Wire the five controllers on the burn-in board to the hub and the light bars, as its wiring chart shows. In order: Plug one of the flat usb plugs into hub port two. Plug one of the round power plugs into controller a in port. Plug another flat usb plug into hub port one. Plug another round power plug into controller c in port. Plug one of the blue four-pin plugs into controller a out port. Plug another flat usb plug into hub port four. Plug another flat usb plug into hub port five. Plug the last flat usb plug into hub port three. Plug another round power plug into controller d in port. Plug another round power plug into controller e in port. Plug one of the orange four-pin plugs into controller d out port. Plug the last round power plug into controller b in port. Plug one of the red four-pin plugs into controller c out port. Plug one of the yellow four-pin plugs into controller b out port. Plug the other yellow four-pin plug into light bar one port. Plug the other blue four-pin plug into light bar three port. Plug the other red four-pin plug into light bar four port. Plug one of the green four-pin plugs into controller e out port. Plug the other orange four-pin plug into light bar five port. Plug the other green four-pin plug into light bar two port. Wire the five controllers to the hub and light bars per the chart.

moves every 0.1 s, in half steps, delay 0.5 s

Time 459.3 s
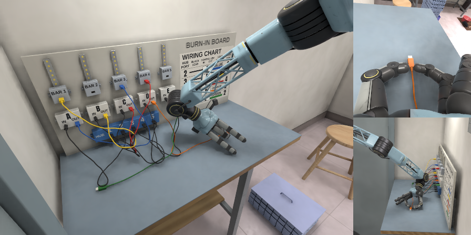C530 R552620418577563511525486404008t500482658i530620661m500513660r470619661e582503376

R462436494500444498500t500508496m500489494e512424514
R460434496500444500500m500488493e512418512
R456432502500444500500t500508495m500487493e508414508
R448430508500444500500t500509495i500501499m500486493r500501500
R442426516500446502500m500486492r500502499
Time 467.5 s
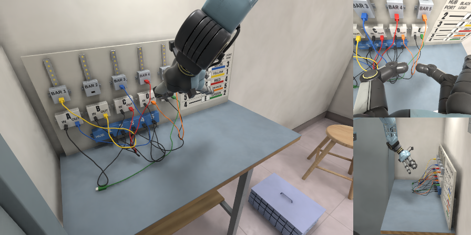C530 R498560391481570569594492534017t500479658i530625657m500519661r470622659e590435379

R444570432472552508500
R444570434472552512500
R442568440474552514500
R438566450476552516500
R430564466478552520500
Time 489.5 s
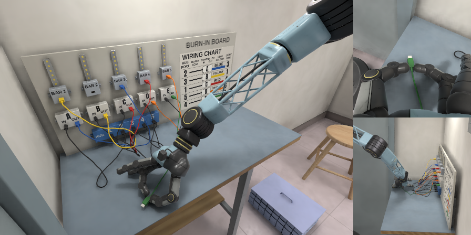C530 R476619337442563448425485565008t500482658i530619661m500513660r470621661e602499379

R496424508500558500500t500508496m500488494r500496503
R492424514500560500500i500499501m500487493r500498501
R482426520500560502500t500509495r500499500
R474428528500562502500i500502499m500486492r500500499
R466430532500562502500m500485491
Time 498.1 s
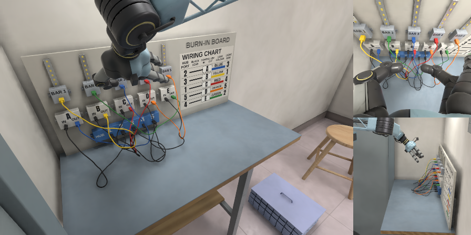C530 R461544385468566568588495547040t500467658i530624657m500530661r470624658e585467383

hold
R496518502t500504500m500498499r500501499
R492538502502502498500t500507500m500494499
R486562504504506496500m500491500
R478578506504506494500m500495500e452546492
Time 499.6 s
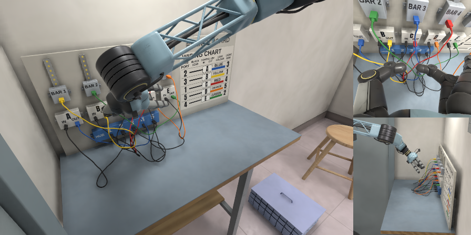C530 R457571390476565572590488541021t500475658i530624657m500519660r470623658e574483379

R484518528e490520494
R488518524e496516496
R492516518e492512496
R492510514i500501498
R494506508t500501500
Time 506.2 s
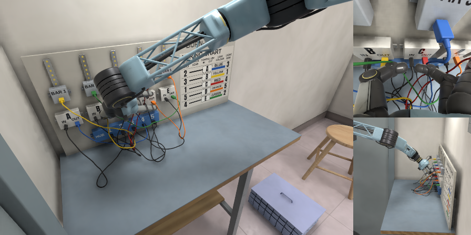C530 R443585411476565572590488541015t500478658i530630651m500517660r470624657e564491375

Rt500505499i500500501m500496500
Rt500505499i500499501m500495500
Rt500505499m500495500
Rt500504500i500498502m500495500
Rt500500499m500497499
Rt500509494i500497503m500483490r500496504
Rt500518488i500493506m500472480r500493506
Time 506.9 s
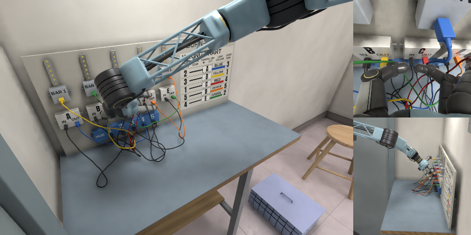C530 R443586411476565572590488541012t500481659i530626655m500516660r470624657e564491375

Rt500522485i500493506m500466474r500493506
Ri500492506r500492506
Rt500523484i500492506r500492506
R500502504i500492506m500467474r500492506
R500502508i500492505r500492505
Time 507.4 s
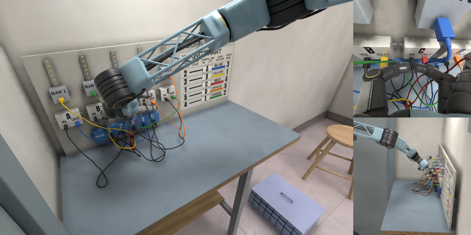C530 R443586411476565572590488541006t500484658i530625656m500513660r470624657e564491375

R500500510i500492505r500492505
R498500512i500492505r500492505
R498500514i500492505r500492505
R498500516i500492505
Rt500523484i500492505r500496502
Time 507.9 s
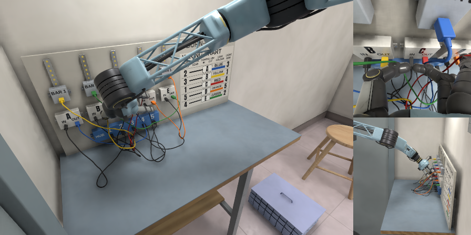C530 R443586411476565572590488542003t500484659i530616663m500511660r470613666e564491375

Ri500492504
Ri500492504r500497501
Ri500492504r500496502
hold
Ri500495503r500495502
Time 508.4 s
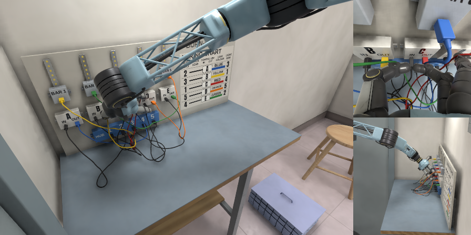C530 R443585411476565572590488542003t500485658i530606670m500511660r470603673e563491375

hold
hold
R496502516r500495502
R494502518
hold
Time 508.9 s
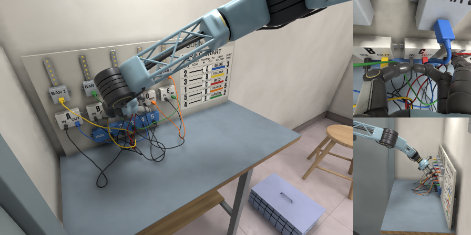C530 R443585411476565572590488542003t500485658i530598674m500511660r470601673e563491375

R494502520
hold
hold
hold
R496502510
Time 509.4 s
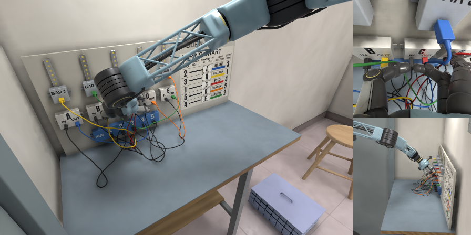C530 R443585411476565572590487542004t500485658i530598675m500511660r470598674e563491375

R498502502
R498502500t500517489i500505497m500475482r500504498
Rt500505495i500511494m500492493r500517490
Rt500496499i500518489m500505499r500518489
Rt500494500i500518488m500507500r500518488
Rt500494500i500520485m500508500r500513490
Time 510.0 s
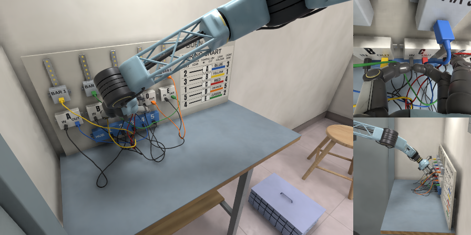C530 R443585411476565572590488541003t500485658i530597675m500511660r470598674e563491375

Rt500495501i500518485m500507501r500509493
Rt500496500i500514487
Rm500502501
R500496498t500498501m500499500
R502492494i500500499m500498500
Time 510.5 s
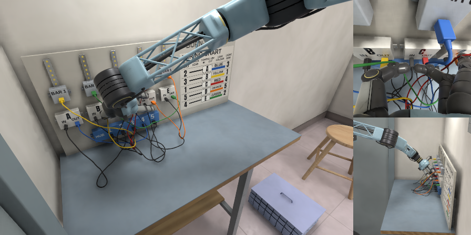C530 R443586411476565572590488541011t500482657i530616664m500515660r470618662e563491375

R508486490i500498502
R512482486t500500501i500497503
R516478480t500502500i500498502m500499500
R518476472i500496504e514492506
R522474464i500496504
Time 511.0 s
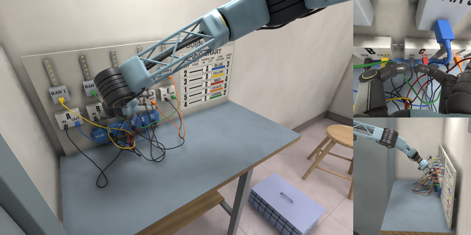C530 R443585411476565572590488542019t500479657i530632649m500520660r470625657e563490375

R526474456
R532470450i500498502
R536468444t500498500m500502500
R538466442t500495500m500506500e524484508
R540462442t500491500m500509500e526486508
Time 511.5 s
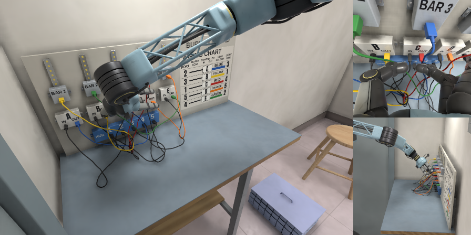C530 R446580406476565572590488542016t500479658i530628653m500518660r470625657e567488377

R536446454498498502500t500489500m500511500
R530428468496496504500t500489500m500510500
R524410488496496504500
R520404498494494504500e548446510
R514412504494494504500t500498500
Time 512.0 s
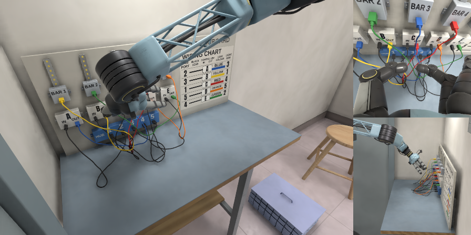C530 R455572392475565572590488542019t500478658i530625657m500520660r470625657e573483379

R512428506496496504500
R506454504
R502478500498498502500
hold
R500498502500500500500
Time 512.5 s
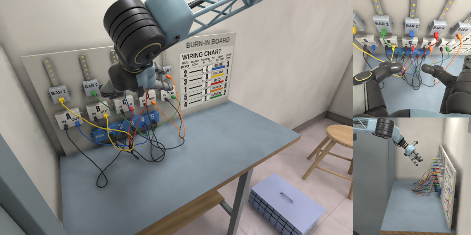C530 R463550385469566568588493546044t500465658i530625657m500532660r470625657e584471382

hold
hold
hold
hold
hold
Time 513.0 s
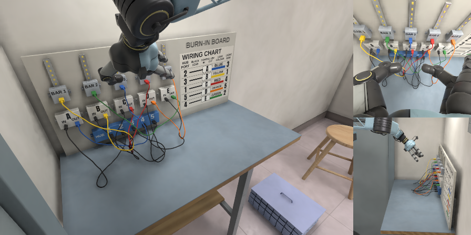C530 R464541386467567566588496548045t500464658i530625657m500533660r470625657e590465383

hold
hold
hold
hold
hold
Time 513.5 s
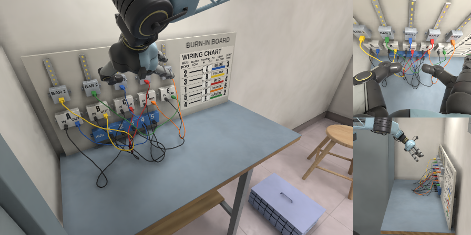C530 R464541386467567567588496548045t500464658i530625657m500533660r470625657e590464383

hold
hold
hold
hold
hold
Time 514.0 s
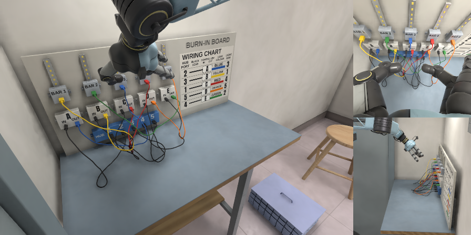C530 R464541386467567567588496548045t500464658i530625657m500533660r470625657e590464383

done
